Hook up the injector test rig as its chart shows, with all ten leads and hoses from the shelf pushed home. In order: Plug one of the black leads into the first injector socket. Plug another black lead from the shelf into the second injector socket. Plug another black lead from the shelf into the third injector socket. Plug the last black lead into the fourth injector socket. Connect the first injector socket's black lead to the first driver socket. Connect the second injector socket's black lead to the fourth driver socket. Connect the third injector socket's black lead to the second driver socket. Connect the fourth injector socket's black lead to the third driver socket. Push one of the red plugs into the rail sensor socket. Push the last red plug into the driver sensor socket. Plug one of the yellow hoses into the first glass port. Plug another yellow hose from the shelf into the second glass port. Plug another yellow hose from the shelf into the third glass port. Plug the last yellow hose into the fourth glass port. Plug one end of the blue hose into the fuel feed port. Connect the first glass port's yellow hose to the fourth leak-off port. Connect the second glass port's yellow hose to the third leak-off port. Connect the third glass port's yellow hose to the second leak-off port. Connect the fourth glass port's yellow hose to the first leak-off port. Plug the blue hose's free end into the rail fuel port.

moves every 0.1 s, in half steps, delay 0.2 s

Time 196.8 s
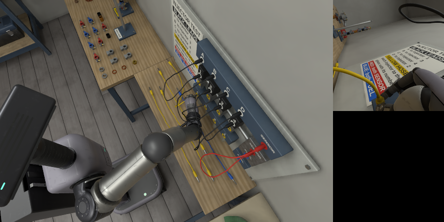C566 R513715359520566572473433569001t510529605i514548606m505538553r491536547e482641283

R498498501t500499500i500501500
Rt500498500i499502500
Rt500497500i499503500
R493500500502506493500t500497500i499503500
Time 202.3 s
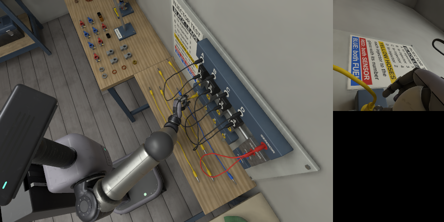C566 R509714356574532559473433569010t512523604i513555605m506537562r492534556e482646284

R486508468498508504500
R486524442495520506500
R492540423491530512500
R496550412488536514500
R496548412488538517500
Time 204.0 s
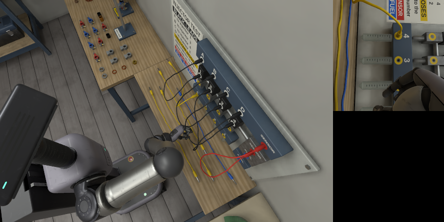C566 R510729315574566488549459577009t513524604i513555605m506537562r492534556e490644271

R529500485484534522500
R533500490484534522500
R535500493484534522500
R536500495484534522500e505506494
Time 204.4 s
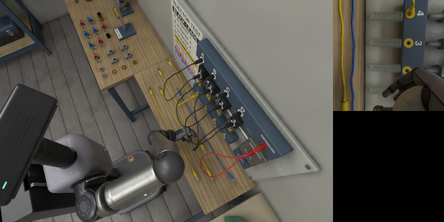C566 R514729310561572467569474568009t513524604i513555605m506537562r492534556e490642268

R535504493484532522500e508516497
R533508490486530521500
R528514487489524516500
R522516486492516509500
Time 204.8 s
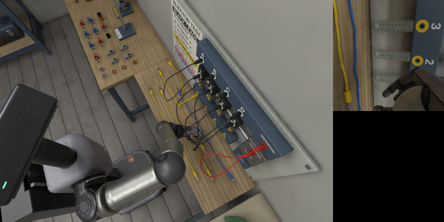C566 R520730308542575449584490554009t513524604i513555605m506537562r492534556e491643267

R513510490495508504500
hold
R499500498
hold
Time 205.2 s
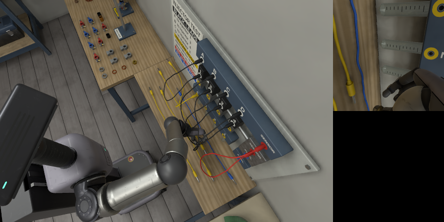C566 R524732305530574440590499544009t513524604i513555605m506537562r492534556e492646267

hold
R501510504
R502526506
R504552512
R507572512498500501500
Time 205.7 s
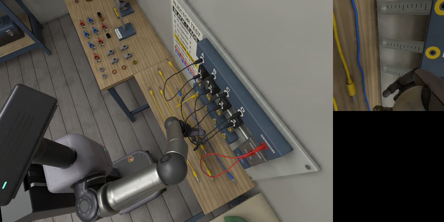C566 R524733305530574440590500544009t513524604i513555605m506537562r492534556e492646267

R508576507
R508570497
R506552491
R503536490
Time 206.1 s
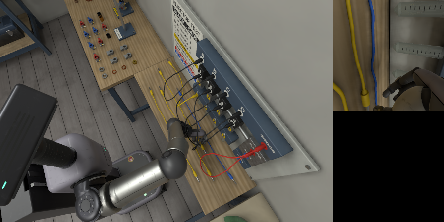C566 R525744307529574439590500544009t513524604i513555605m506537562r492534556e492654272

R501518494
hold
Rt501504499i500497499r500500499
Rt502511497i502490497m500500498r500500498
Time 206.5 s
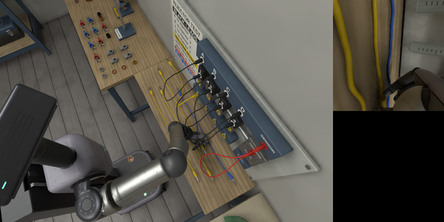C566 R526750306529574440590500544009t512524604i513555605m506537562r492534556e493659273

Rt503517495i503484495m500500497r500500497
R498506497t503518493i503481493
Rt502512496i503484495m500500497r500500498
Rt501507498i502488497m500500497r500500498
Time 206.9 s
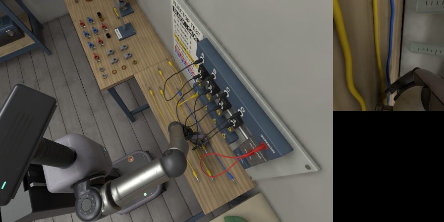C566 R527751306530574440590499544002t512531603i513553604m506537561r492534554e493659273

Ri502487496r500500498
R496502495t501509497i502486496m500500497r500500498
R496492495t501510497r500500498
R493478498501498502500m500500497r500500498
R487460502506490498500r500501498
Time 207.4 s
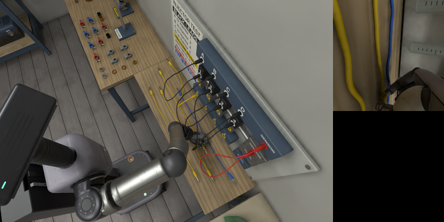C566 R527750306530574440590499544001t513531603i513553605m506537557r492534551e493659273

R480448507512482493500t501507498i501492498m500500498r500501498
R470444510517474489500t501504499i501496499m500501498e503448470
R464446512519468488500m500501499r500501499e501452469
R462450513522464489500
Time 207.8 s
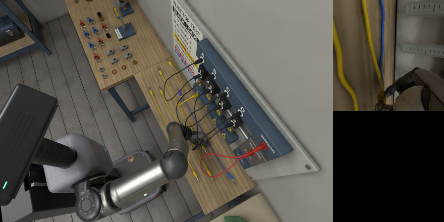C566 R525745306533576444588497548002t512530604i513551605m506537554r492535548e493654271

R465456514523462487500t500506498i500494498m500500501
R471462515524462489500
R475468517524462489500
R482474519524462492500
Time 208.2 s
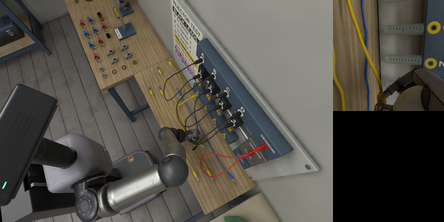C566 R520737309549579462575484564003t513529604i513552605m506538553r492536547e493646265

R489478518525462493500
R496484521525462496500
R500486523525460496500
R504490525524460495500e512514456
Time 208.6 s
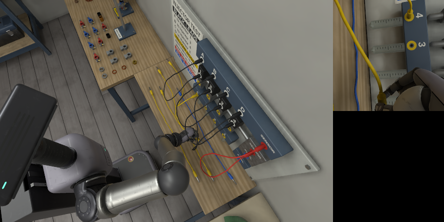C566 R517732313559579486558470576003t512529604i513552605m506538554r492536547e494642259

R505490526524460495500e512518456
R505490529524460495500e512522456
R505488534524460495500
R507486535524460495500
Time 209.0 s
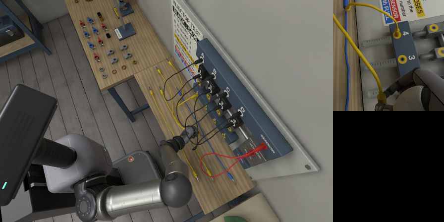C566 R518730318561578512538457582003t512529604i513552605m506538554r492536547e495644252

R505486536524460495500
R501482534524460495500
R494480532522458493500
R486476528522458493500
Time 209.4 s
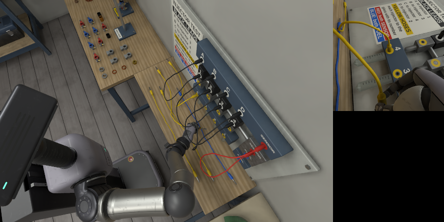C566 R519728324558573537517445581003t512529604i513552605m506538554r492536547e497647246

R480472523522458493500
R473468521522458496500
R469466519521460494500
R473464521521460494500
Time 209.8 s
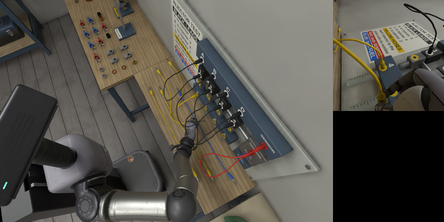C566 R517724330548564560495434575003t512529604i513552605m506538554r492536547e498651242

R481468522519464495500
R499476521513472498500
R507486520509482498500
R508492514
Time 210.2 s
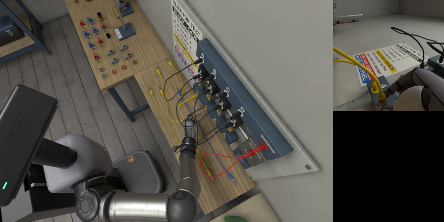C566 R513718334534554577477425562003t512529604i513552605m506538554r492536547e498652241

R503496508
hold
hold
R504498505498498501500
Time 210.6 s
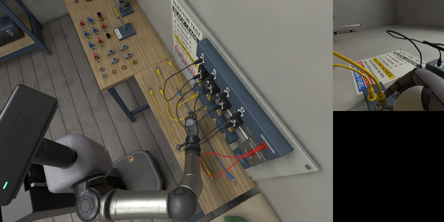C566 R514716336528551582472423557003t512529604i513552605m506538554r492536547e498653243

R512498509497494502500
R521498514498494504500
R526498518498494504500
R525500516
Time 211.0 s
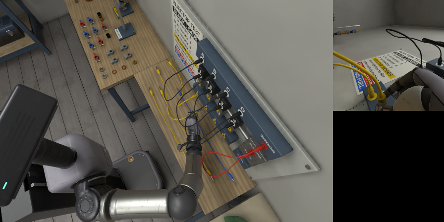C566 R515716337526552582471423558003t512529604i513552605m506538554r492536547e498653244

R518498511
R510498507
R504498505
hold
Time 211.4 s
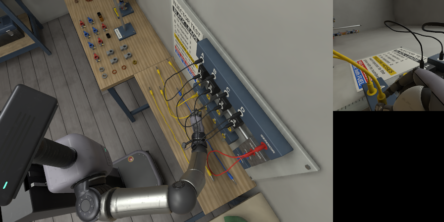C566 R519716339523553582471423557003t512529604i513552605m506538554r492536547e498653248

hold
hold
R504500502511500504500t501507498i501493498r500500501
R508502504520500510500t502511496i502489496
R510504503528500514500t502512496i502488496r500501500
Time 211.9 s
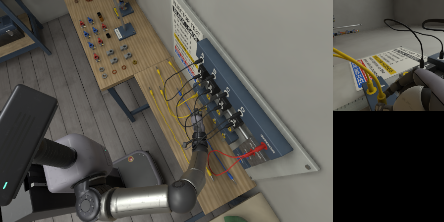C566 R520716340523553582472423557003t512529604i513552605m506538554r492536547e498654248

R508504504531498514500m500500499
R505504504531500514500
R505504504532500516500r500500499
R506504505532500516500t501513496i502487496
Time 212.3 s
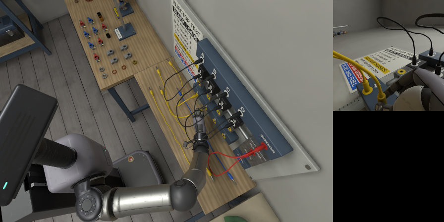C566 R522716340520542589477414546002t513530604i513551605m506538554r492536548e499661249

R506504505528500514500t501516494i503485494
R508500507507500502500t501519493i503482493
R509498508483502491500t501521491i503479491e501478492
R509494508467502483500t502524489i504477489
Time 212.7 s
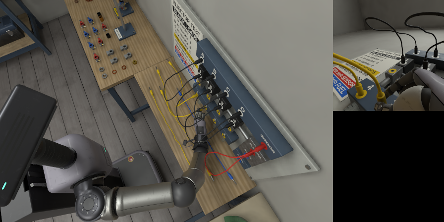C566 R522716341516526595485405529002t514530604i514551605m506538553r492536547e499670251

R509494508460502480500t502526487i505475487
R508496511457500480500i503475487
R506496511456500478500
R507496510456500478500
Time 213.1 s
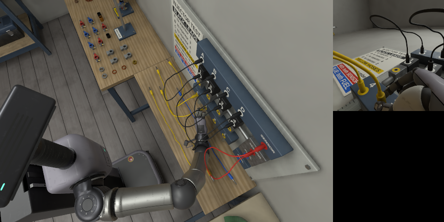C566 R523716341519537591479411541001t514530604i514550605m506538553r492536547e499665250

R507496510459502479500
R506498508469502486500
hold
hold
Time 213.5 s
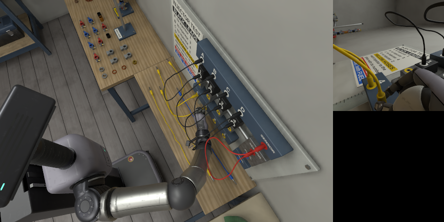C566 R524716342524556579469427561001t514530604i513550605m506538553r492536547e498653251

R506502505
R506502505499500498500
hold
Rt500525487
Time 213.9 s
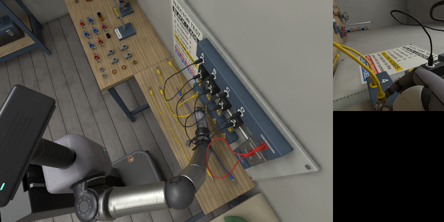C566 R524716342526560575467432566001t514530604i513550605m506538553r492536547e497650251

hold
hold
hold
R502500503t500521491i504479491
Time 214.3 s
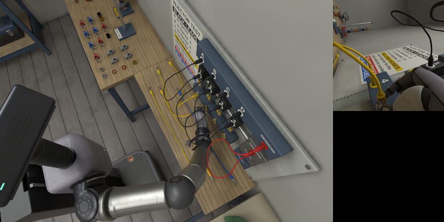C566 R524716342526560575467432566001t514530603i513550605m506538553r492536547e497650251

R500500503t500508497i502492497
R498500501t500499500i500501500
R498500501499502498500t500498500i500502500
R494500499501508492500t500498500i499502500
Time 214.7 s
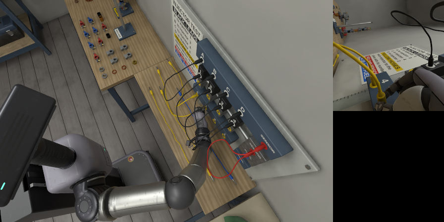C566 R524716342526560575467432566002t514529604i513551605m506538553r492536547e497650251

R489500498505514486500i500501500
R484500495508520481500
R481500495510520480500
R481500495510522477500i500498500
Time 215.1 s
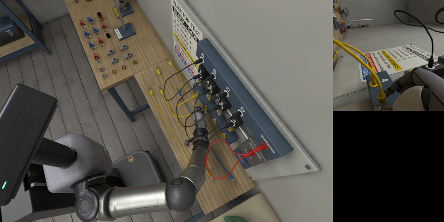C566 R523716342533557575467433566005t514527604i513553605m506538553r492536547e498650250

R480500497510520477500
R482500496510522477500t500499500i500499500
R482500496511522479500
R485500496511522479500
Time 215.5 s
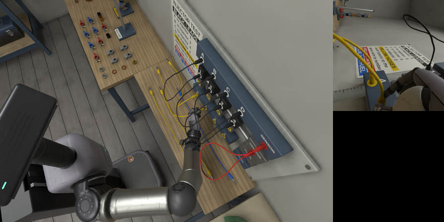C566 R521716341550547573467433566005t514527604i513552605m506538553r492536547e498653246

R486500498511520479500t500499500i500501500m500500502r500499503
R487502500510520477500t500498500m500499506r500498505
R488502501510520480500t499498501i499502501m499499504r500498506
R493502500506514485500i499501500m499498505r500499505
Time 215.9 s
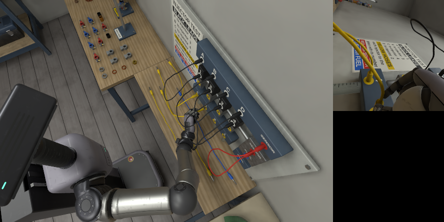C566 R519716340564535568467433566006t514526604i513553605m506537554r492536548e499656247

Rm500499503r500499504
Rm500499503
Ri500501500m500500502
hold
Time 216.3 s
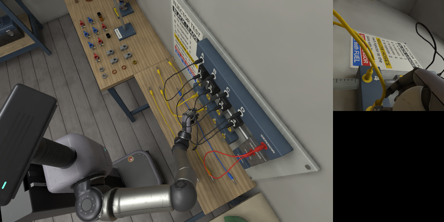C566 R518716339572528564466433566008t513524605i513554605m505535559r492534554e499660249

Rm500501501
Rt500505500i500496500m500501502
R497498502m500501502
R496500505t500505500i500495500
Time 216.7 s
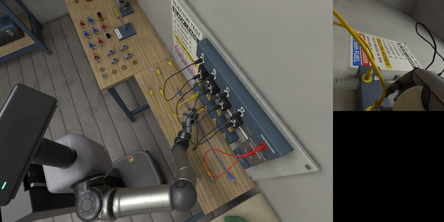C566 R518716339572527564466433566009t513524605i513555605m505536561r492533555e499660249

Rt500504500i501495500
R501500504t500507498i501493498m500500499
R511498504t502520492i504481492m500500498r500501498
R520498507t503529485i505474485m500500497r500500497
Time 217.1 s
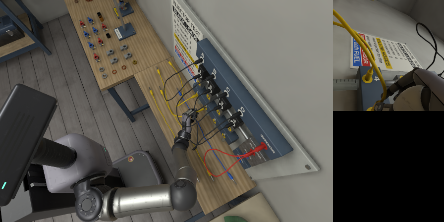C566 R518716340572528564466433566000t513530605i513549605m505536562r492533555e499660249

R526498511t502523489i504479489m500500497
R534500515t503527486i505476486m500500497r500500498
R539502515m500500497r500500498
R545502519i504476487r500500498e500512507
